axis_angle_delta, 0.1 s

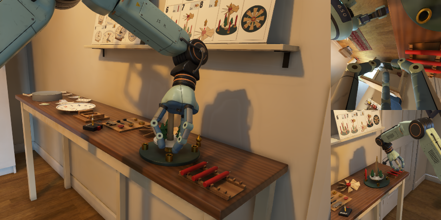R 392 -214 95, -50 -23 -83, 64 -75 -17, 29, tips 0 -23 147, 20 11 146, -19 11 146. Base. Camera -22 -582 305, 71 67 -22, 69 -72 4

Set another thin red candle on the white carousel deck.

position: 1.6 -0.7 -0.2; rotation: -0.06 -0.45 -0.89 12.9; gripper: 2.9; thumb: 0.0 0.0 -0.1; index: 0.0 0.0 0.0; middle: 0.0 0.0 0.0
base: 0.0 0.0 0.0
